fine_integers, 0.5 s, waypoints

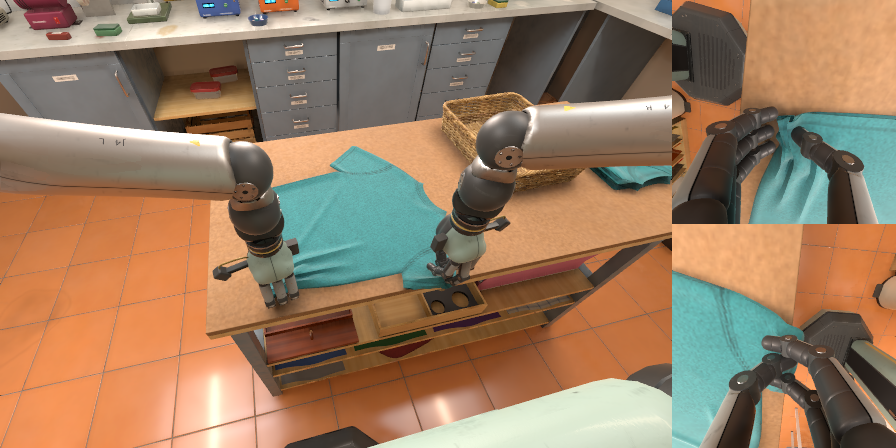R 413 -317 38, 0 0 -100, -99 -15 0, 0, tips 0 6 139, 23 -13 138, 0 19 149, -23 -17 138. L 461 22 18, -1 0 -100, 99 16 -1, 19, tips 0 17 144, 23 -16 146, 0 -19 146, -23 -16 146. Base. Camera 130 -20 588, 63 -15 -76, -23 -97 0
41271,-31696,3766,23825,-20449,23,0,0,613,13932,2303,-1339,13772,0,1887,14892,-2303,-1663,13761,46139,2245,1792,-20371,-23842,143,1862,0,1735,14378,2303,-1576,14637,0,-1897,14573,-2303,-1636,14609,0,0,0

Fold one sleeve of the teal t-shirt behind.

41273,-31698,3763,23822,-20448,20,0,0,2308,12533,2303,-1298,13786,0,-984,13656,-2303,-1630,13766,45817,2284,1599,-20353,-23803,176,3523,0,3046,14529,2303,-2643,14644,0,-2583,14656,-2303,-2610,14668,-11,4,1
